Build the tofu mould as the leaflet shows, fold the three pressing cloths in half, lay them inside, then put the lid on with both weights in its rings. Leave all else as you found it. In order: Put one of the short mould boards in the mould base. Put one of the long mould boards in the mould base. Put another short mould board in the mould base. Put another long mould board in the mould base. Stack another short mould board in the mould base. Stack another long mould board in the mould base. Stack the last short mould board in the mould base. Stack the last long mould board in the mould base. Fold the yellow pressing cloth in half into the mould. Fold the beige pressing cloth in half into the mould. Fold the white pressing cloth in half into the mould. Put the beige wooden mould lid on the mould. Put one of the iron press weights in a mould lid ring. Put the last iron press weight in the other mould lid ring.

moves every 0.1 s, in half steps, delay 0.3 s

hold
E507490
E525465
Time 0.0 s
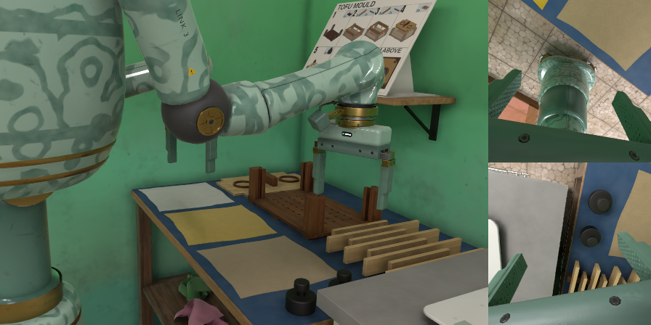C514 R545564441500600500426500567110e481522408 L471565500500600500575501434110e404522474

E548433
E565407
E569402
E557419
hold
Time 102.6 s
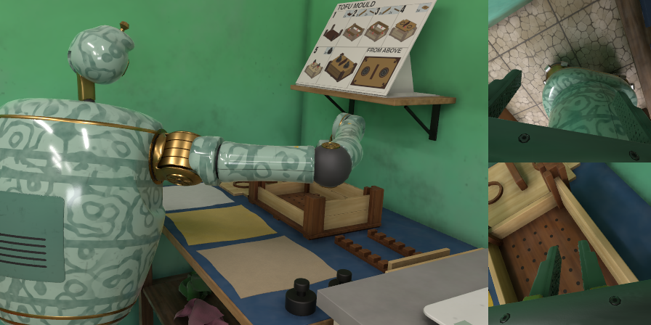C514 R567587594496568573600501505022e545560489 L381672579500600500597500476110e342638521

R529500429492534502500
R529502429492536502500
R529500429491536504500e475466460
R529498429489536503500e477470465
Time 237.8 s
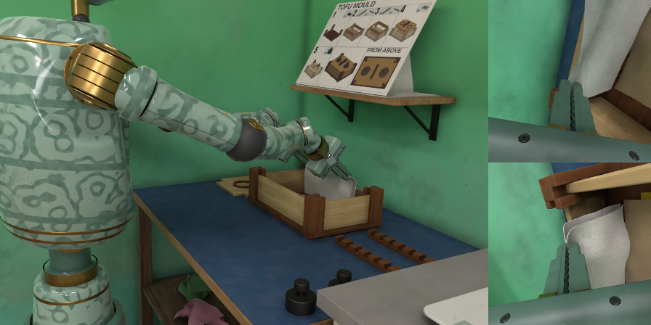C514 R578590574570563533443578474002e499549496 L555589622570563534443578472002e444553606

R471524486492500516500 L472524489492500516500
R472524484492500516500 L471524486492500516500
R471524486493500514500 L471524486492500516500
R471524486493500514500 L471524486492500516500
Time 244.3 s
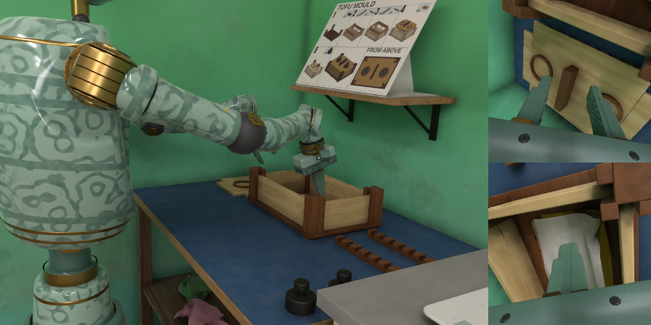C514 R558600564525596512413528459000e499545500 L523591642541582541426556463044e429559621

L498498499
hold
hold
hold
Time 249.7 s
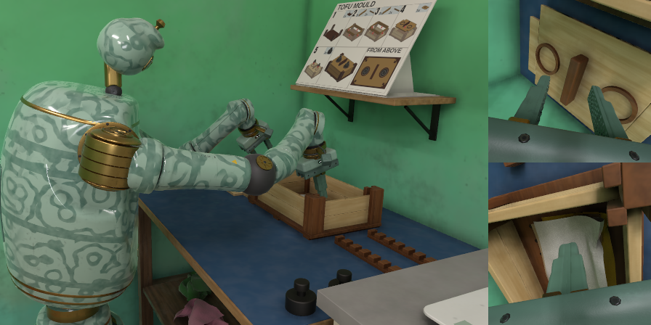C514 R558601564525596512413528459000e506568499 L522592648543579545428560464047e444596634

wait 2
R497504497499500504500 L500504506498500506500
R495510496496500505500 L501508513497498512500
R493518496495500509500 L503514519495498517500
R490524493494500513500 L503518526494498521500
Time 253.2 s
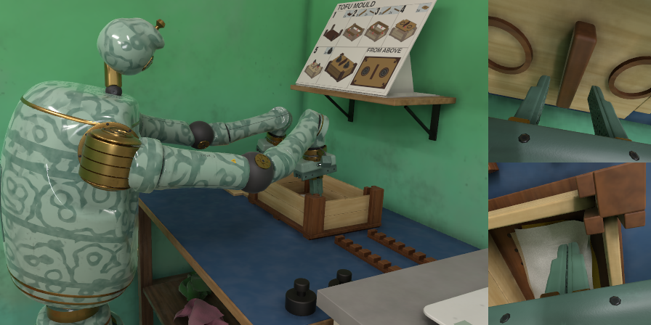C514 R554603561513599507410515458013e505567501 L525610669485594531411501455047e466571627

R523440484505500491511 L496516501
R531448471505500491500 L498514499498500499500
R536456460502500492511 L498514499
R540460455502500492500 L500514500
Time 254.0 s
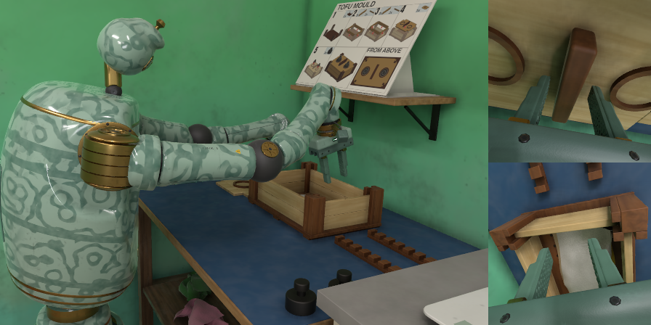C514 R566582551524596512413527459050e510558493 L524617669485594529411500455047e465573627

hold
hold
hold
hold
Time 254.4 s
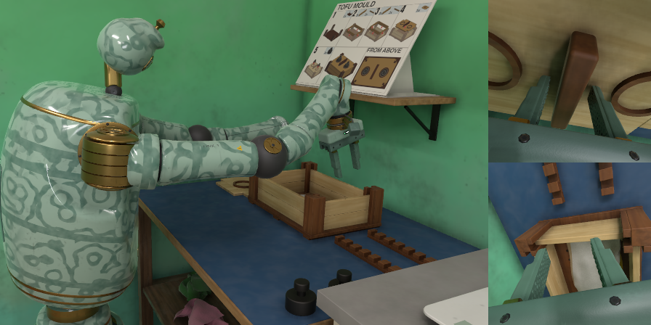C514 R570578546526596513414529459050e511556491 L524618669485594530411500455047e465574627

hold
R496500501
hold
L498500499
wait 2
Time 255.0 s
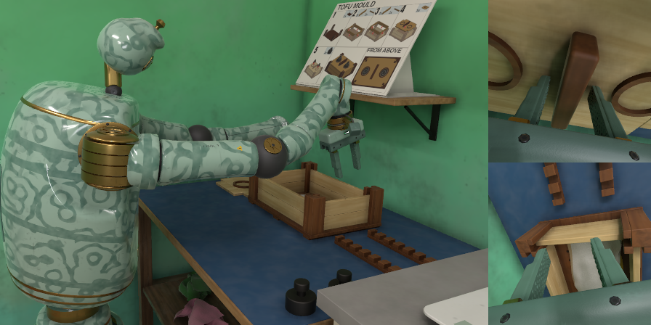C514 R570578546526596513414529459050e511557491 L524618669485594529411500455047e465573627

L500498500500500500460
L498498499500500500460
L498498499500500500464
L498498499
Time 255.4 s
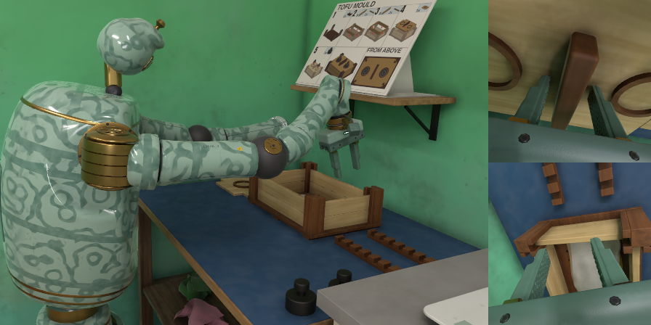C514 R570578546526596513414529459050e511557491 L524618669485594529411500455047e465573627

hold
hold
L497486497
L495474496
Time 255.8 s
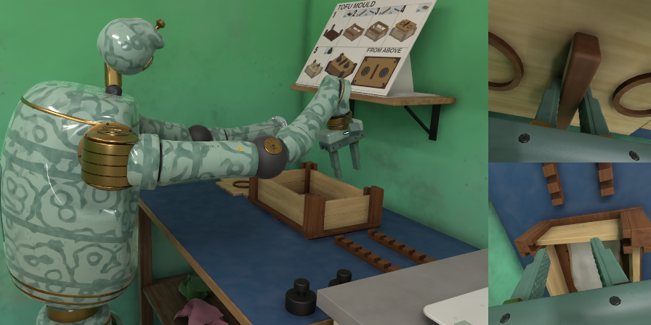C514 R570578546526596513414529459050e511557491 L524618669485594530411500455022e465574627

L491456493
L488444490
L483438487
L477442485
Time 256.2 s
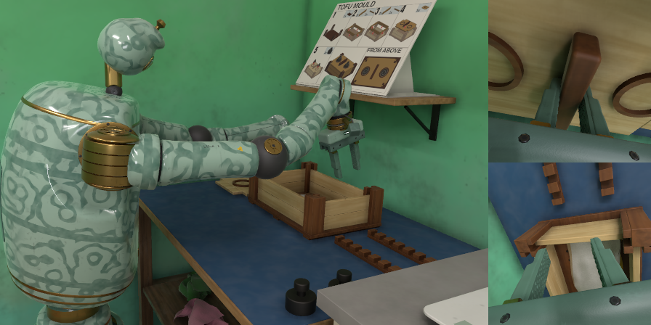C514 R570578546526596513414529459050e511557491 L524616669485594529411500455022e464574627

L477448487e492510506
L484450489502500499500e481482530
L485452487e466454555
L477452485500500500500e460440560
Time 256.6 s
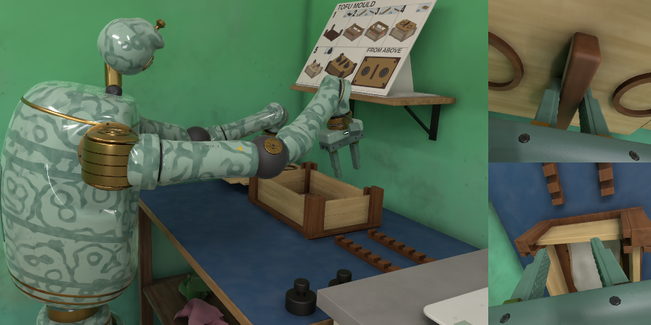C514 R570578546526596513414529459050e511557491 L521606667486594529410500455022e463576629

L471450484e463436550
L473446484e468436539
L477450485e475440530
L482460489499500502500e482452520
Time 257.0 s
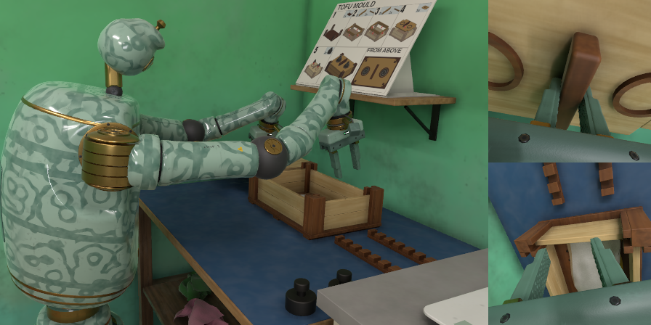C514 R570578546526596513414529459050e511557491 L517595664486594531410501456022e455566640

L488472492e489468511
L493484494e495484505
Le498494501
hold
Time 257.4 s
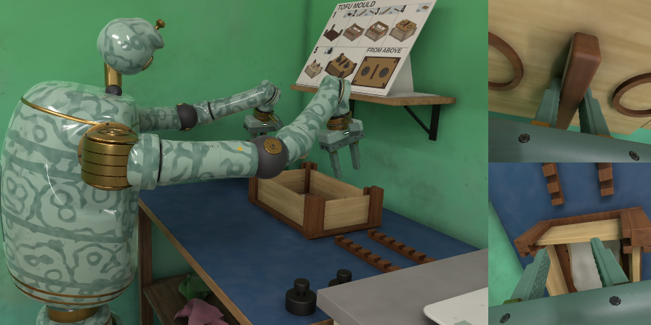C514 R570578546526596513414529459050e511557491 L513587662486594531410501456022e451556644

hold
L502496484500506500500
L509494469500514500500e498488499
L514492450500524500500e498482499
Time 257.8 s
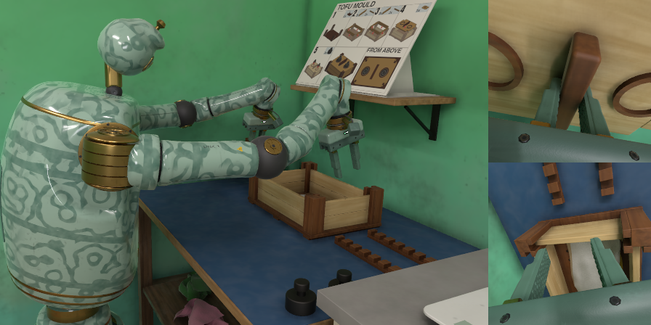C514 R570578546526596513414529459050e511557491 L512586662486594530410501456022e451556644

L518492436498530499500e501478498
L520494429498532499500e505482495
L521494431498532499500e508480492
L523494440500532500500e509484490
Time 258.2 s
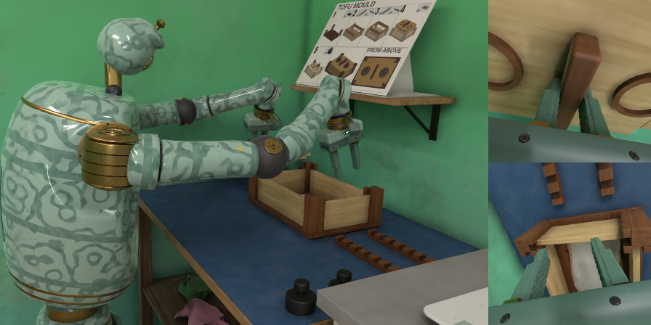C514 R570578546526596513414529459050e511557491 L515585652491594532405501470022e451553644

L524494451500532500500e511490489
L525496455500532500500e514502487
L526496458501534498500e516510488
L526494458501534498500
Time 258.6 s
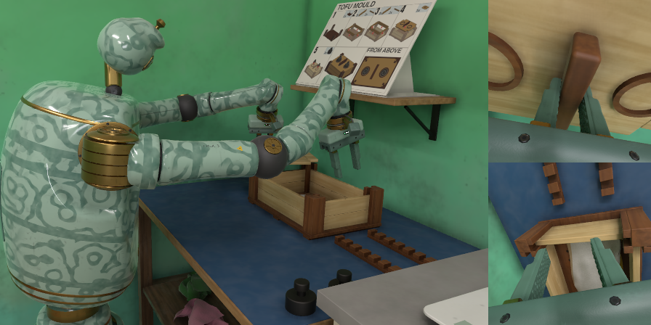C514 R570578546526596513414529459050e511557491 L520585640498594533400501493022e453550642

L525494457500532500500
L525496457500532500500
L525496457501532498500
L526496458501532498500
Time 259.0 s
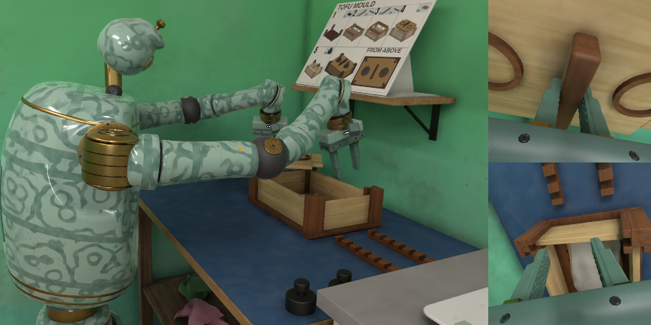C514 R570578546526596513414529459050e511557491 L526585632507594533402501517022e457553639

L526494458500532500500
L525496457500532500500
L525496457501532498500
L525496457501532498500
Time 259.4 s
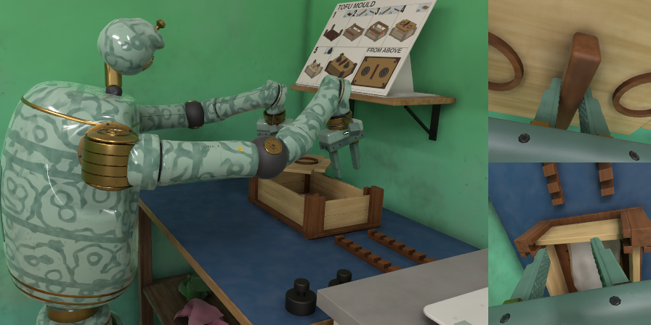C514 R570578546526596513414529459050e511557491 L531585624514594531407501538022e460555636

L525496457500532500500
L525494457500532500500
L526496453501532498500
L535498450501532498500
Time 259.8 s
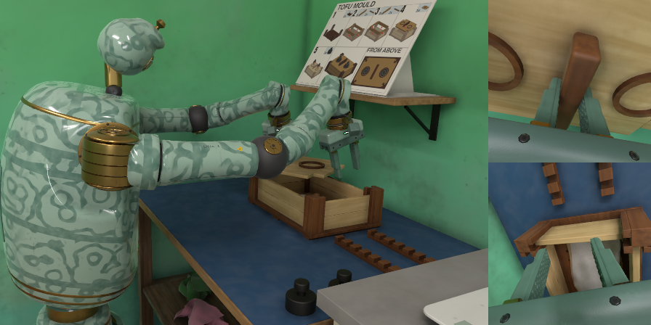C514 R570578546526596513414529459050e511557491 L536585615521594527419501558022e464559632

L545500442501532498500
L551502437501534498500
L551504437501532498500
L541502449501526498500
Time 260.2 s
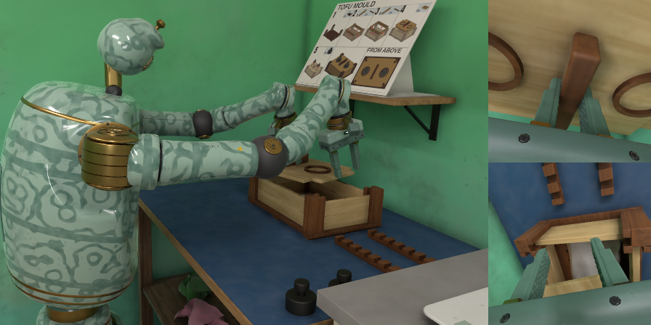C514 R570578546526596513414529459050e511557491 L543585606527594521435501576022e468561626

L529498462501518498500
L514496481
L504494493500502500500
L498494499500500500500
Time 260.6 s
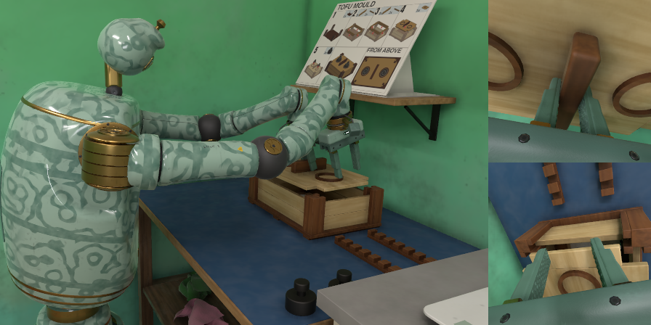C514 R570578546526596513414529459050e511557491 L553587594531594516453501588022e475563614

hold
L498496501
L499500502
L501502504500502500500
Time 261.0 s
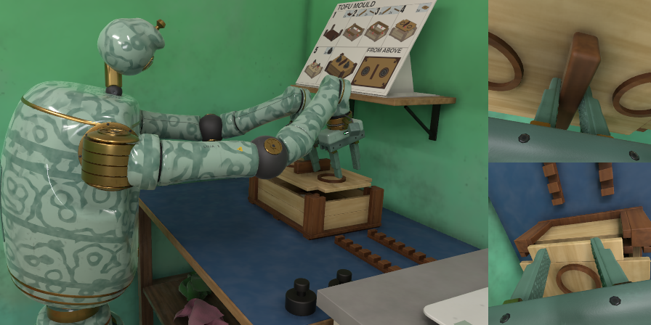C514 R570578546526596513414529459050e511557491 L555587593531594515455501589022e476563612

L499504502
L498502501
hold
hold
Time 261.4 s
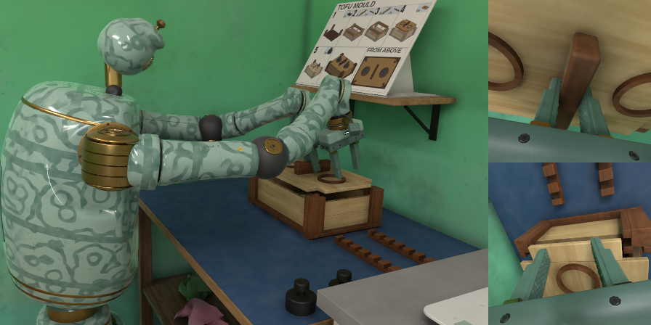C514 R570578546526596513414529459050e511557491 L555588593531594514456501590022e476563612

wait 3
L497496497
hold
hold
L498494499
hold
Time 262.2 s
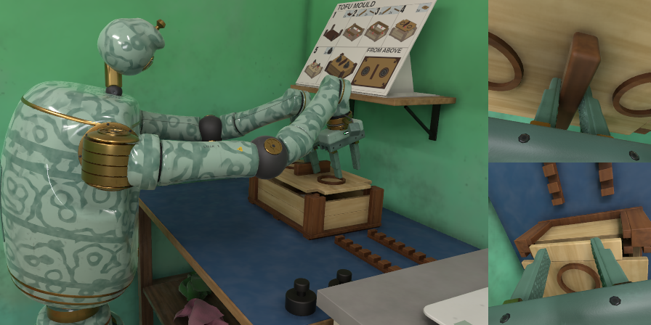C514 R570578546526596513414529459050e511557491 L555589593531594514456501590022e476564612

hold
L499498498
L499502498
L498506499
L498508499
L498510499
L498512499
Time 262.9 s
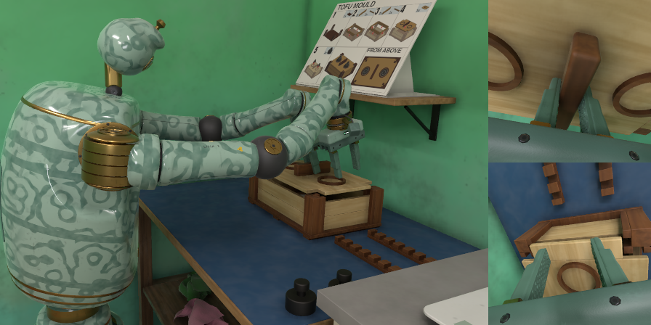C514 R570578546526596513414529459050e511557491 L555589593531594514456501590022e476564612

L496510499
L496508499
L498508499
L498508499
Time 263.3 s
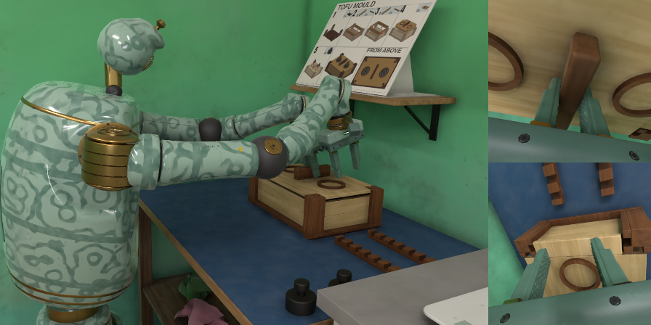C514 R570578546526596513414529459050e511557491 L555592593531594514456501590022e475566612

L499504498498500499500
hold
hold
hold
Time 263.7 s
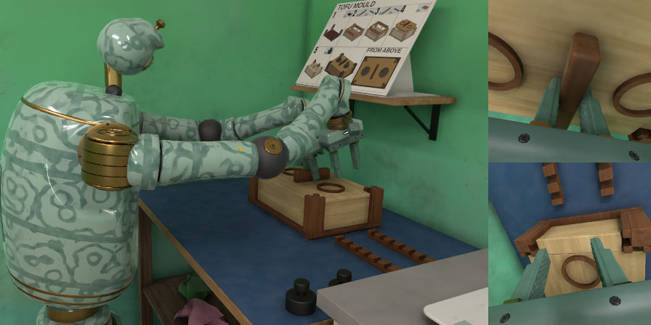C514 R570578546526596513414529459050e511557491 L555594593531594515456500590022e475567612

L498498499500500500500
L498498499500500500524
L498496499
hold
hold
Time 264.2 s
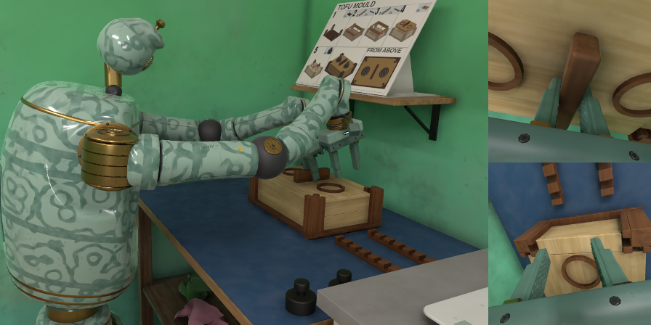C514 R570578546526596513414529459050e511557491 L555594593531594515456500590024e475567612

R499498498 L498498499
R496502486499498498500 L496490499
R493506473497494495500 L494478498
R490510456496490493500 L491462495
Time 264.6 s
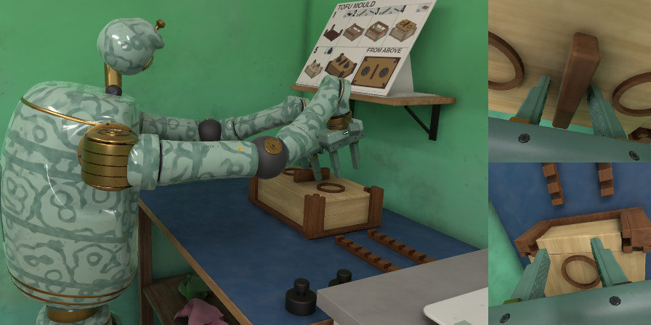C514 R570578546526596513414529459050e511557491 L555594593531594515456500590046e475567612

R485512444494488490500 L488454492
R482514437494486490500 L481454493501502498500
R483514435493484490503 L475464493e492494514
R485514436493484490500 L464478494504506495500
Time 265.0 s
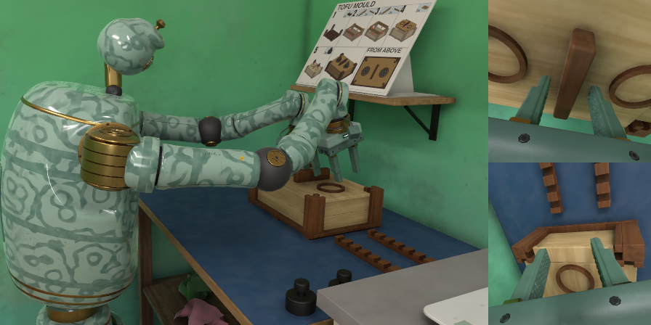C514 R569580540530595513417532454050e512562485 L554588593531594515456501590046e475565613

R486514438493486490500 L456490494504508493500
R487512451494490492500 L458496494504508493500
R489506464495492495500 L468500495503506497500
R495504480 L482502497
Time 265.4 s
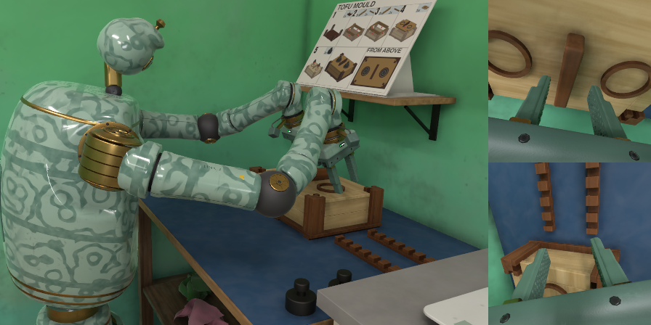C514 R566583526537592512425537444050e513570470 L548582591534593515458500591046e474563616

L494500500500500500500
hold
hold
R498498499
